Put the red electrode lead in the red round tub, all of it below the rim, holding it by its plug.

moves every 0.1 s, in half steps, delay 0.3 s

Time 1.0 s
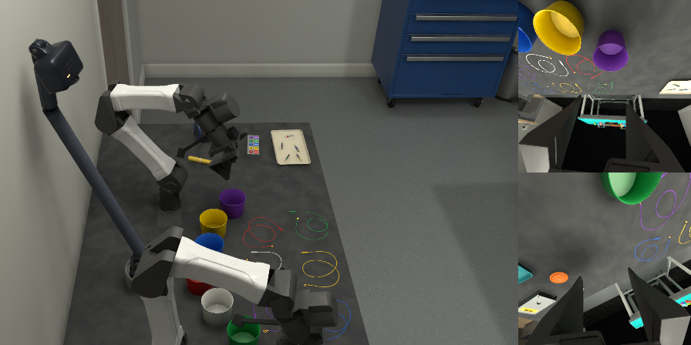C539 R532790454535591523511472595075 L492779595554584491521497598075

hold
L506500497500502500500
L515502494500506502500
L534506485501516504500
L561510476503528506488
L586516467503542506500
L607522458501554506479
L621526454500562502500
L627536451498566502483
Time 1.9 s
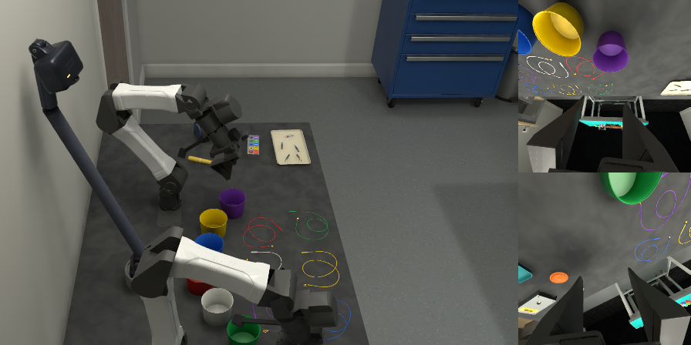C539 R532790454535591523511472595075 L494781594549587490525497597063

L623544454498570500500
L619554456498570500497
L612564459498572500500
L600572465498572502500
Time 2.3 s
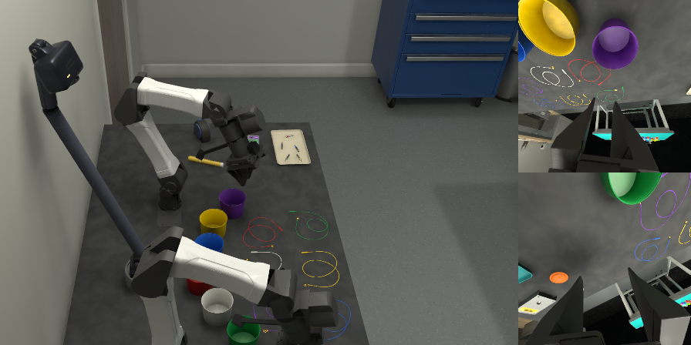C539 R532790454535591523511472595075 L506786589538591482545499589025

L589580468498566500500
L579586472498560500500
L567584475497546496500
L556574479497534494500
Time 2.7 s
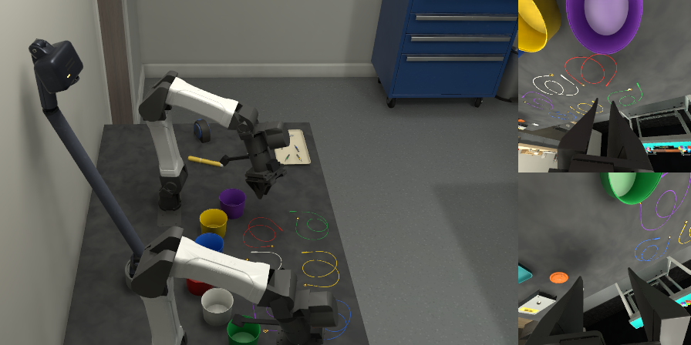C539 R532790454535591523511472595075 L518796585526593473568502574022

L546554482
L536534483
L524522487
hold
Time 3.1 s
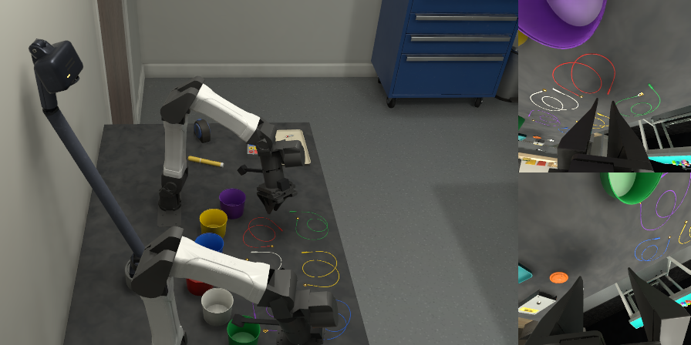C539 R532790454535591523511472595075 L525808583517594469580505559022

hold
hold
L499516492
L500520486
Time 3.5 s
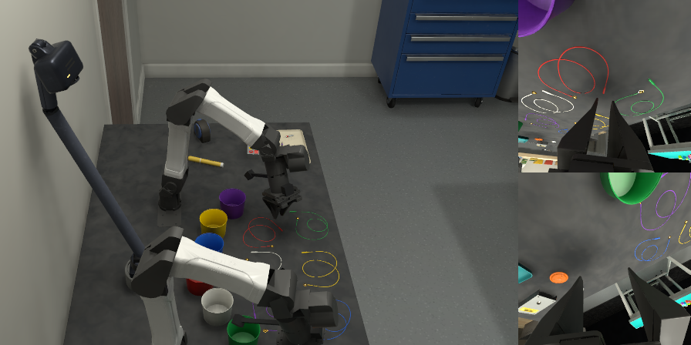C539 R532790454535591523511472595075 L529809582521592468582502557022

L501528478
L505542473496500503500
L506556469494498503500
L507564475
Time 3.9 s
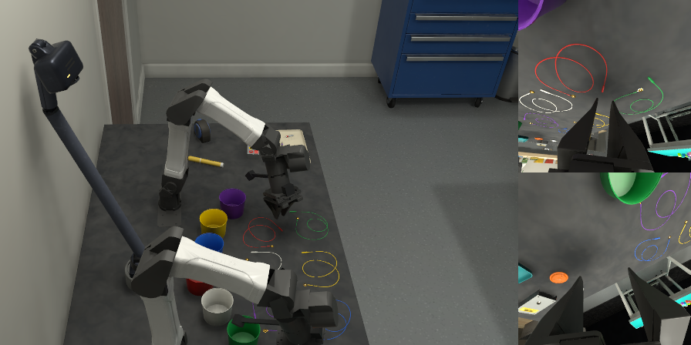C539 R532790454535591523511472595075 L529810581521592468582501557022

L504568481
L502556486
L502542488
L503528490496498499500
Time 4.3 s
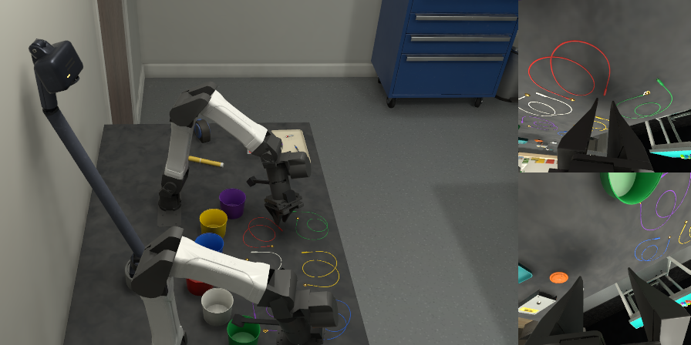C539 R532790454535591523511472595075 L530815579520592467582502557022

hold
L501518490496500499478
hold
hold
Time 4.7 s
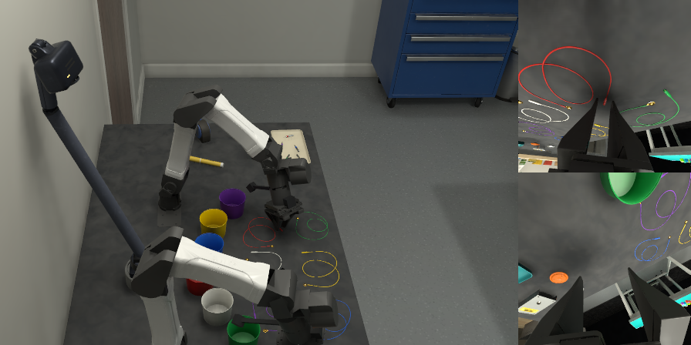C539 R532790454535591523511472595075 L530818579520592467582503557022

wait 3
L510506497
L509492495
L511464494499500490500
L513430492498500482500
L511384489494500471500
L508338483491498459500
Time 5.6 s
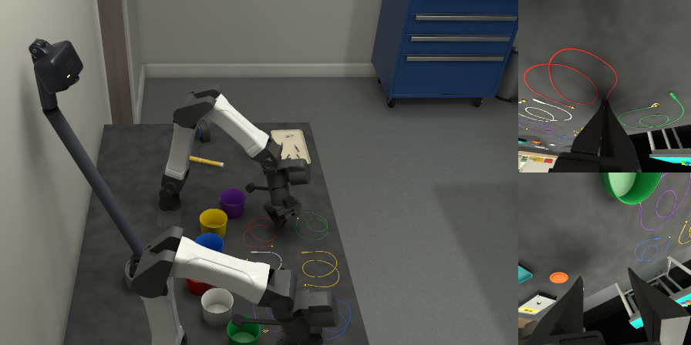C539 R532790454535591523511472595075 L529818578519592465582505558003

L505306477486498451500
L499292474483496450500
L492294471482496452500
L486300468482494456500
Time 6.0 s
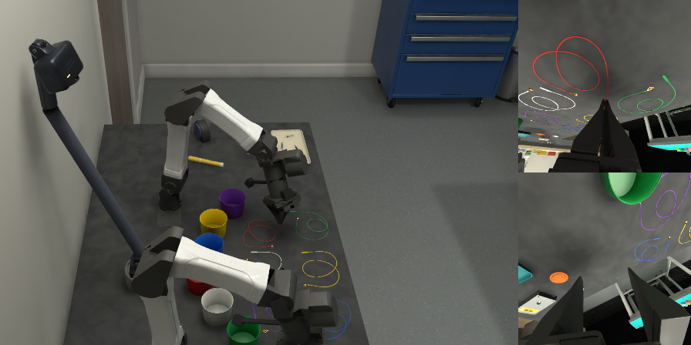C539 R532790454535591523511472595075 L530805576530587462582496557003

L483304462480494458500
L484304458479492460500
L485302462475490461500
L485302466473488461500
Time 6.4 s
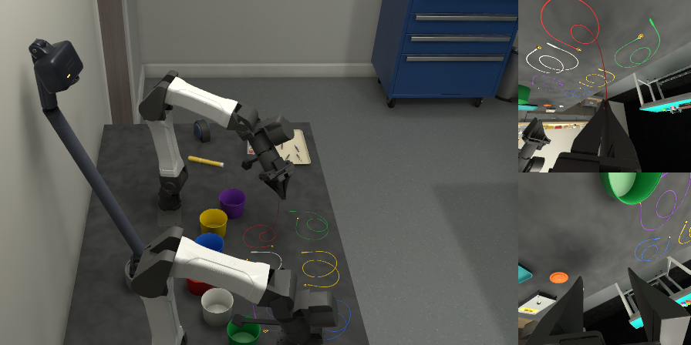C539 R532790454535591523511472595075 L530782573548576456579484559003

L484304472469488462500
L482306472467488462500
L478306473465488462500
L474304471463486463500
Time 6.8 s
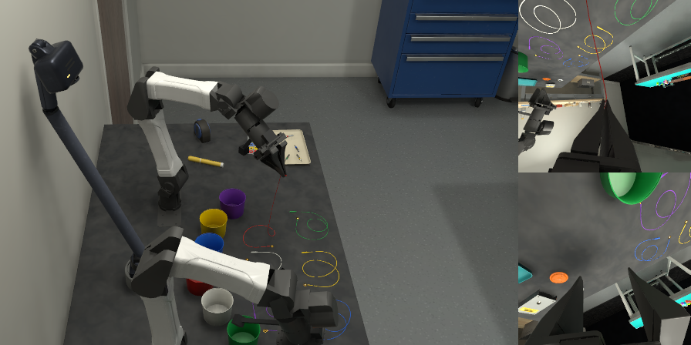C539 R532790454535591523511472595075 L530757567562560450574475562003

L474304473461486465500
L477302479457486463500
L484302486455484466500
L493304491455482466500
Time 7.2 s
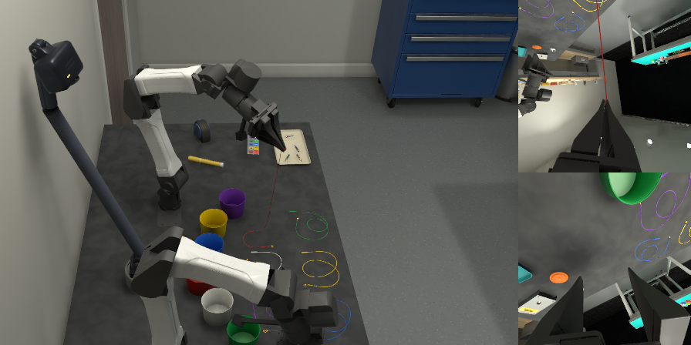C539 R532790454535591523511472595075 L528729563574539445567472569003

L499308492455482468500
L505318489456484469500
L495336478456492473500
L475350463457502477500
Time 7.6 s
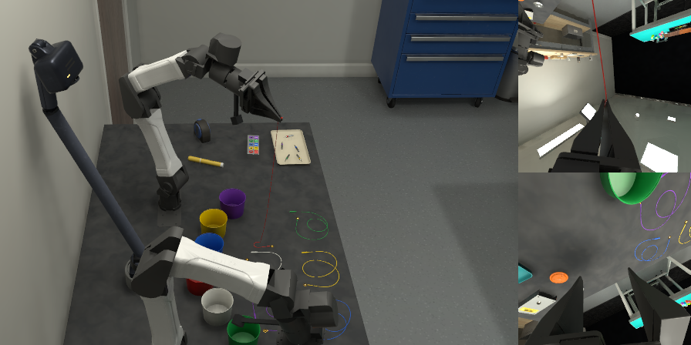C539 R532790454535591523511472595075 L525704561581516444559475577003

L446360444457512479500
L422366428457524481500
L407374419460530485500
L401386418462534489500
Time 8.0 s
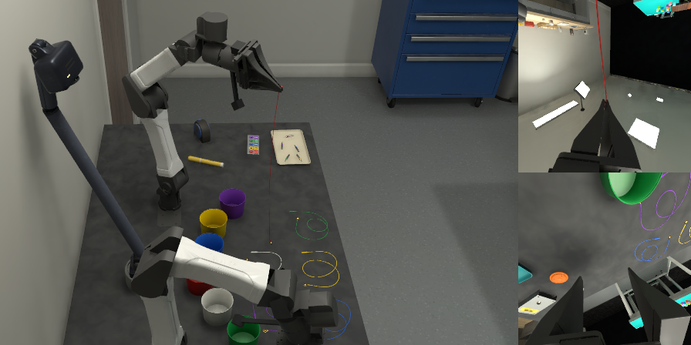C539 R532790454535591523511472595075 L523684557582498443556483581003

L401404418467536494500
L401428418474538499500
L403452418481540507500
L400472414487540510500
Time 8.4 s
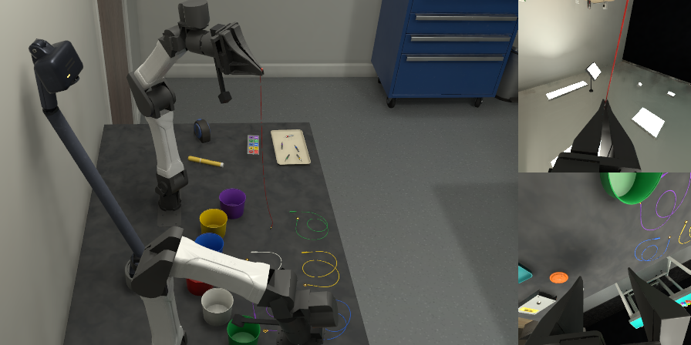C539 R532790454535591523511472595075 L511669548572483433566490574003

L401488410493542511500
L403500408498542512500
L412508413501538510500
L421514420503534510500
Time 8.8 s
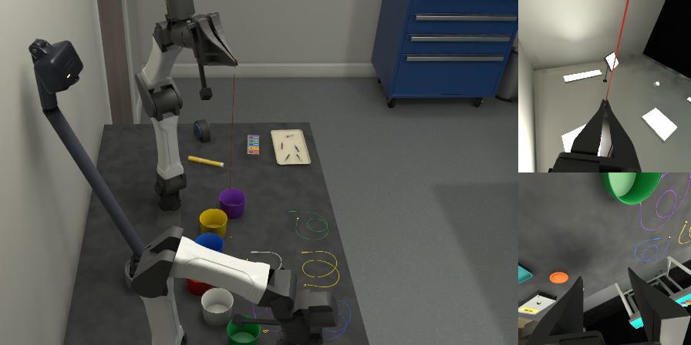C539 R532790454535591523511472595075 L494659535555473421581496558003

L435516436503526508500
L451516452503520506500
L468510472
hold
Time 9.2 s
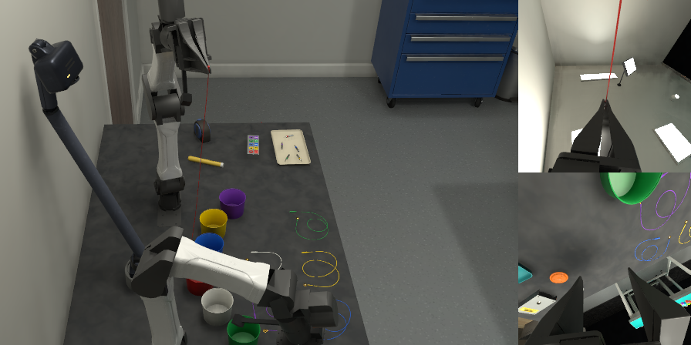C539 R532790454535591523511472595075 L482659524541474412590499543003

hold
hold
L498496498
hold
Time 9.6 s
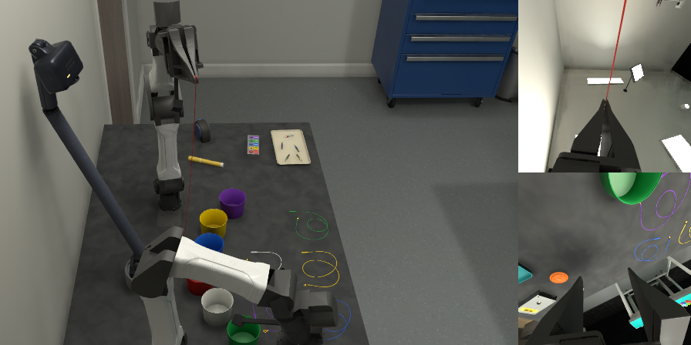C539 R532790454535591523511472595075 L479661521537476410593499538003

L498498498498500502500
L498506500500500502500
L498520500504502503500
L500544502511502507500
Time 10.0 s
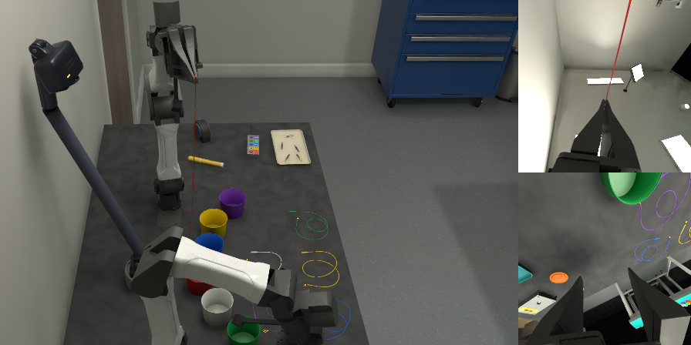C539 R532790454535591523511472595075 L479661520537476410593499538003

L499568504519502510500
L497592510526502513500
L495612511532502516500
L495636511539502519500
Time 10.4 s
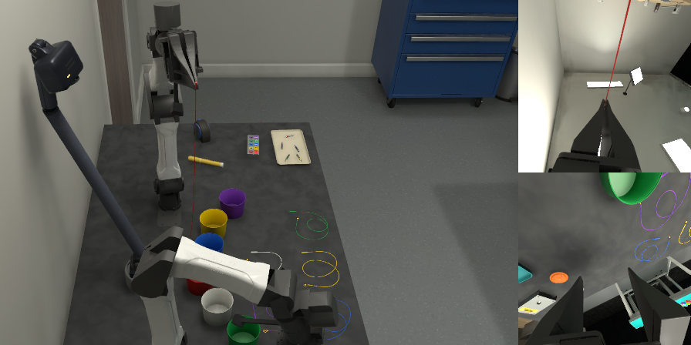C539 R532790454535591523511472595075 L479667519537483409593499538003

L495658505545502522500
L492672501550502526500
L490682497554502525500
L491684495554502527500
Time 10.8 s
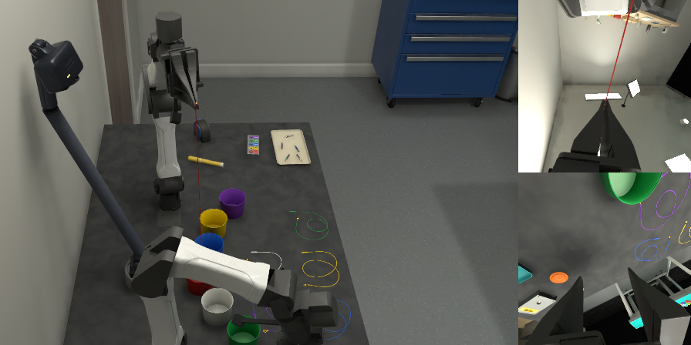C539 R532790454535591523511472595075 L479679520537495407593498537003

L490684497556504527500
L488684500554504527500
L484684504554504527500
L485686508554504527500
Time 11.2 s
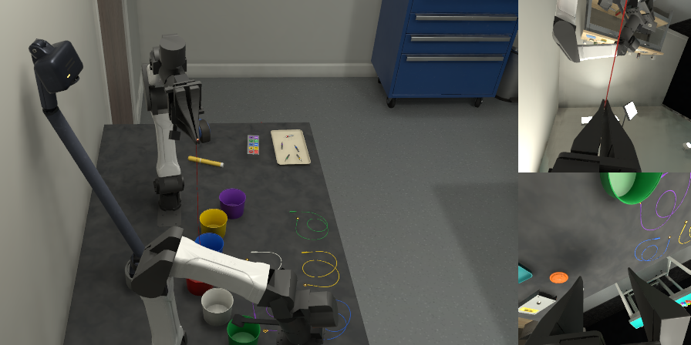C539 R532790454535591523511472595075 L479704518536523409593498536003

L485686510554502525500
L487686510554502525500
L489686508554502525500
L493688505556502525500
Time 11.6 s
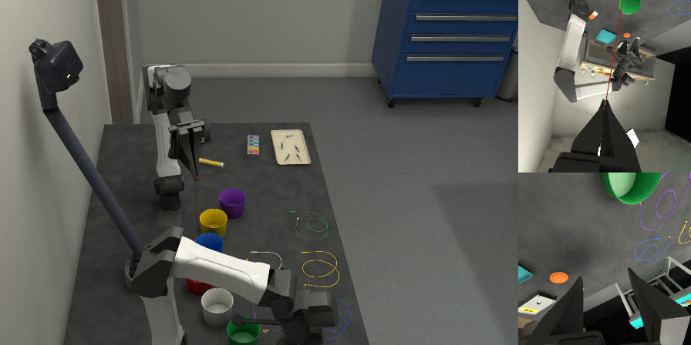C539 R532790454535591523511472595075 L478725517532544416594499535003

L496690501556500527500
L498694500558500527500
L496692503558500527500
L497688506556500527500
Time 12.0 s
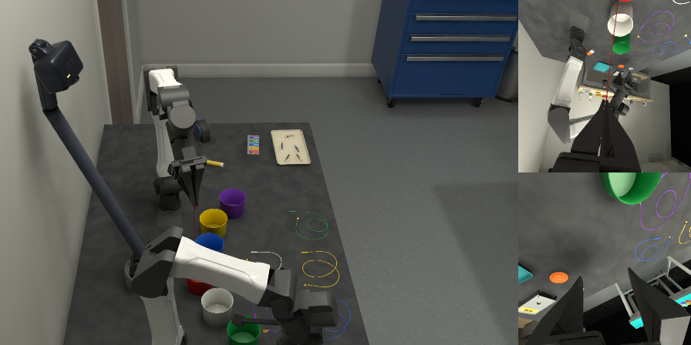C539 R532790454535591523511472595075 L476750517525566430594499533003

L497678508554500525500
L497666510547500522500
L499646508539500519500
L499618506526500515500
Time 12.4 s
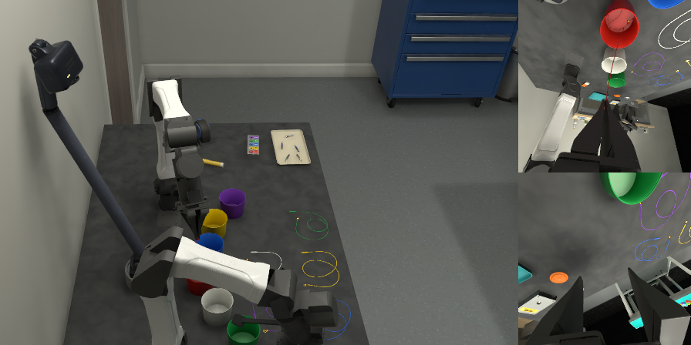C539 R532790454535591523511472595075 L476773517518584448594500533003

L500590502515500510500
L502560498
L501538496
hold
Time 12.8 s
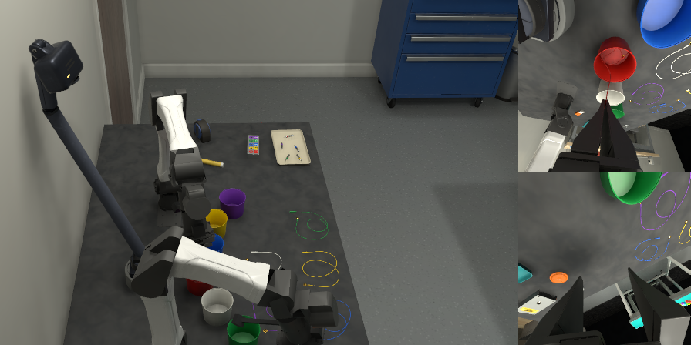C539 R532790454535591523511472595075 L476791519511593464594501533003

hold
hold
hold
hold
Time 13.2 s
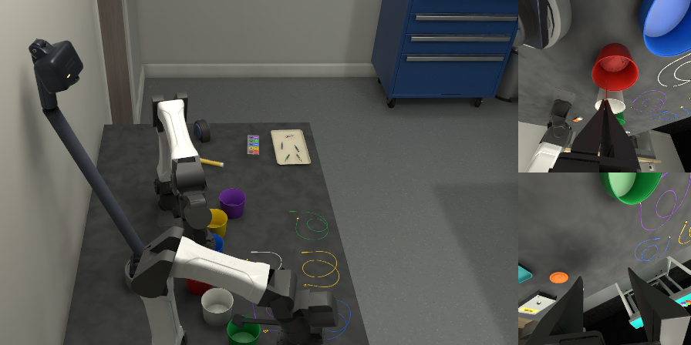C539 R532790454535591523511472595075 L476794518511593464594502533003

hold
L503522508
L504530516
L510546527
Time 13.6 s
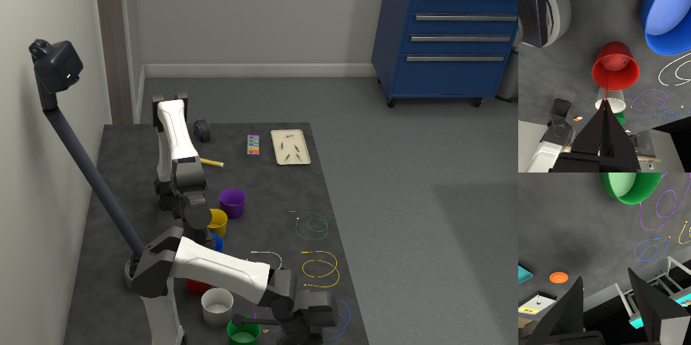C539 R532790454535591523511472595075 L476794518511592463594502533003

L515562534
L516572532
L515574522
L511568509
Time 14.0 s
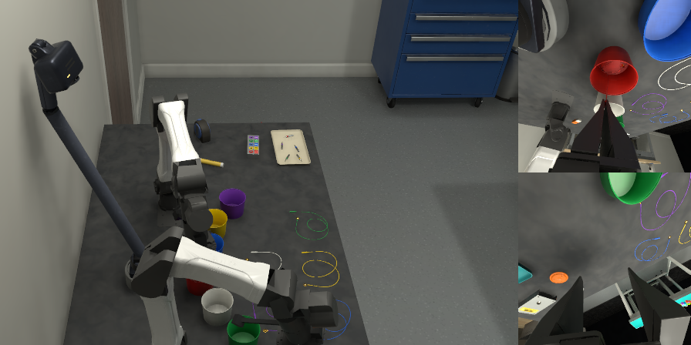C539 R532790454535591523511472595075 L476798520510594466594502534003

L510560497
L509548489
L510538487490502497510
L508526487492502497500
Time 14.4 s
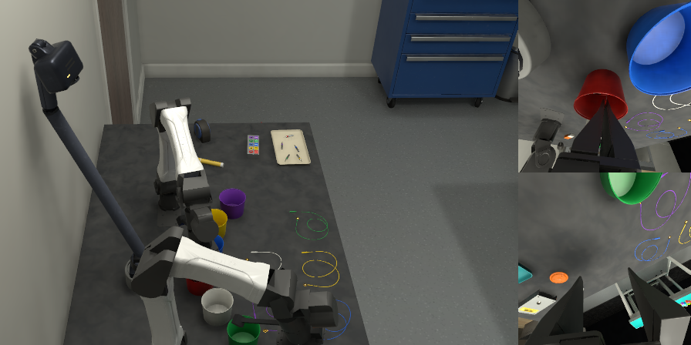C539 R532790454535591523511472595075 L477809525509595469594502534003

hold
hold
hold
L502514502
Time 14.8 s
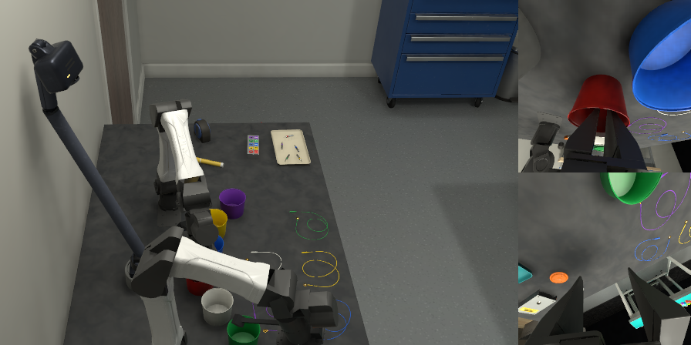C539 R532790454535591523511472595075 L478812524510593465594502534013

hold
hold
hold
hold
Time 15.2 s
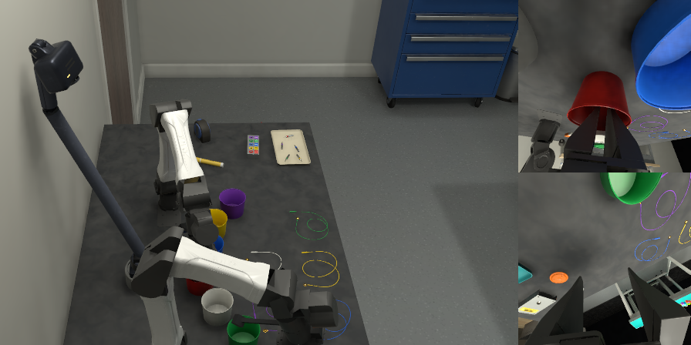C539 R532790454535591523511472595075 L478812523511593464594502533013

L499504506
L499490506
L499456506
L497420508
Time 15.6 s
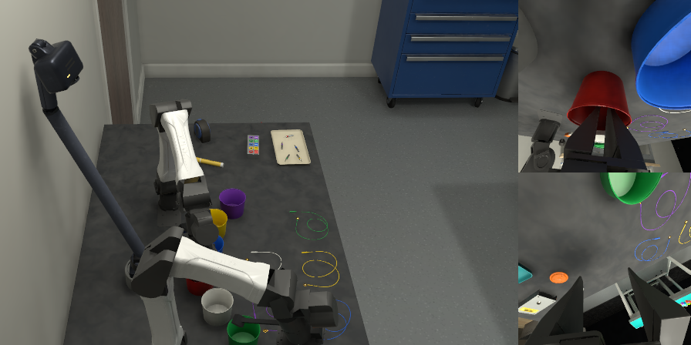C539 R532790454535591523511472595075 L478812523511593464594502533013

L497378510
L497342510498502500523
L495328523
L489338540500502500527
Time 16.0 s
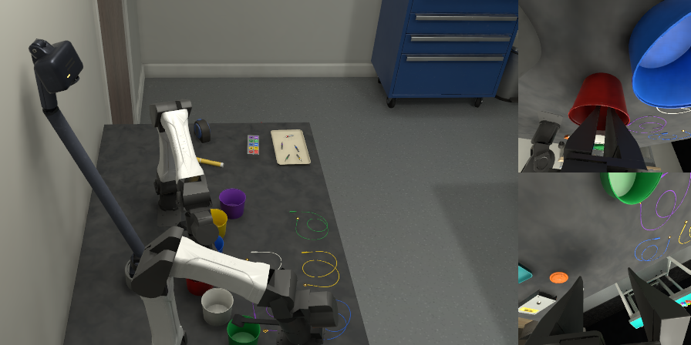C539 R532790454535591523511472595075 L478809524510594466594502533013

L483372555
L480412559
L481446553
L485470540509500505500
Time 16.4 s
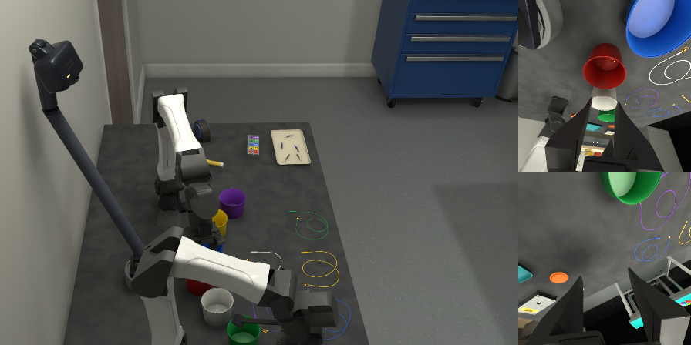C539 R532790454535591523511472595075 L479787523512591461594502533040

hold
hold
hold
hold
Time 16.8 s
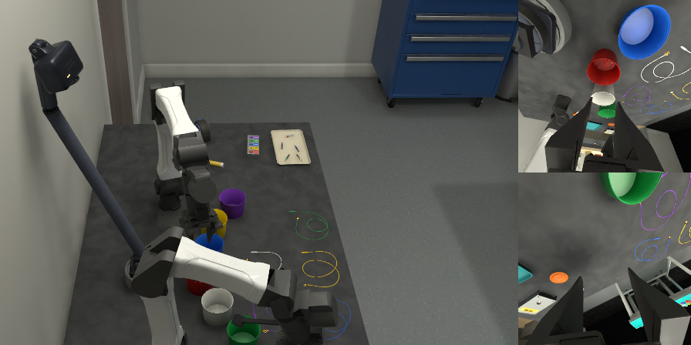C539 R532790454535591523511472595075 L477782528510593465594502533040

L502480502
hold
hold
hold
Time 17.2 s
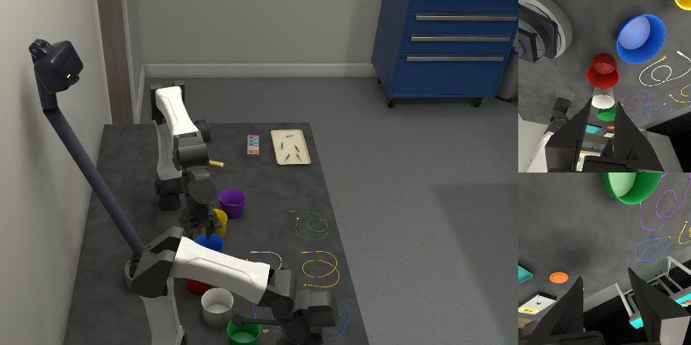C539 R532790454535591523511472595075 L476783530510594467594502533040

hold
hold
hold
hold
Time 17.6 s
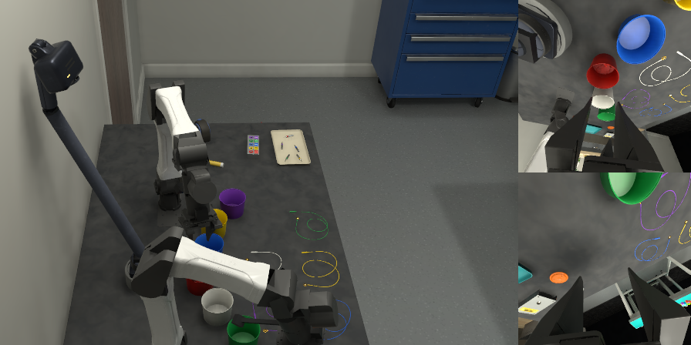C539 R532790454535591523511472595075 L476783530510594467594502533040

hold
hold
hold
hold
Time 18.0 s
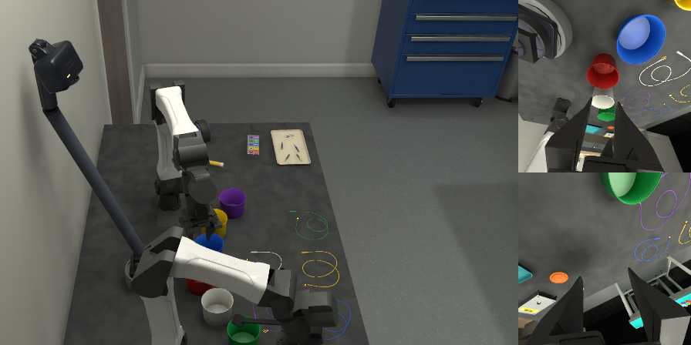C539 R532790454535591523511472595075 L476783530510594467594502533040

hold
hold
hold
hold
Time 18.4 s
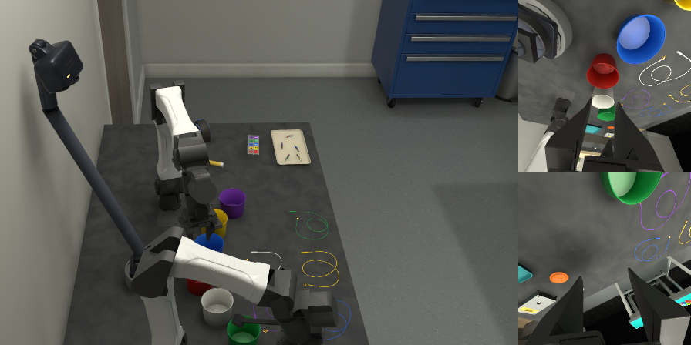C539 R532790454535591523511472595075 L476783530510594467594502533040

hold
hold
hold
hold
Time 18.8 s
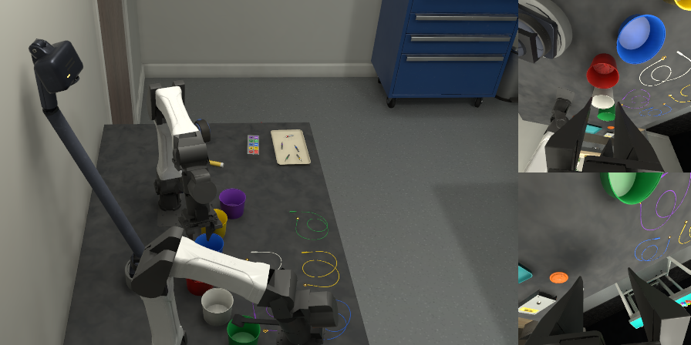C539 R532790454535591523511472595075 L476783530510594467594502533040

done
